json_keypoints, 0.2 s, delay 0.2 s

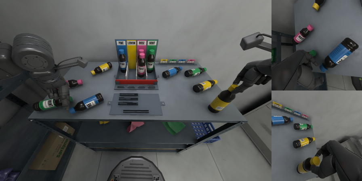R 385 -362 1046, 0 0 -100, 84 -55 0, 13, tips 15 27 124, 15 65 125, 6 45 62, -11 42 56, -22 42 51. L 347 299 967, -47 -3 -88, -73 -54 41, 21, tips 15 -21 124, 15 -72 125, 6 -43 74, -10 -40 66, -22 -39 60. Base. Head 2 40. Camera 141 2 1290, 67 2 -74, 3 -100 0
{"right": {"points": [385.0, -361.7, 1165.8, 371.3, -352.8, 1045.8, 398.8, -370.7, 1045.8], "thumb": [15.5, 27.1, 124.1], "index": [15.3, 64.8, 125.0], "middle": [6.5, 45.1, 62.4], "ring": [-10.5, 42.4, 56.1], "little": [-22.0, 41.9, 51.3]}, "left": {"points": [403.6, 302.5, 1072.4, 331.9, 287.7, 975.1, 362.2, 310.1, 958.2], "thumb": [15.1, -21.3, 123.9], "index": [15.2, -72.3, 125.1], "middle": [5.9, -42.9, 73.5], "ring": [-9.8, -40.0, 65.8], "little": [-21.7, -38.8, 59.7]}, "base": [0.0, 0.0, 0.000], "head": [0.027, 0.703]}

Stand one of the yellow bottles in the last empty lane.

{"right": {"points": [385.5, -361.9, 1164.0, 370.5, -352.4, 1044.0, 399.9, -371.6, 1044.0], "thumb": [15.2, 25.0, 124.1], "index": [15.5, 67.0, 125.2], "middle": [6.5, 44.4, 63.2], "ring": [-10.7, 42.6, 55.8], "little": [-21.6, 41.8, 51.2]}, "left": {"points": [404.1, 300.3, 1040.3, 331.9, 286.0, 943.2, 363.2, 309.3, 925.8], "thumb": [15.1, -20.3, 123.9], "index": [15.2, -73.3, 125.1], "middle": [5.8, -43.1, 73.9], "ring": [-9.8, -40.2, 65.3], "little": [-21.6, -38.7, 59.7]}}
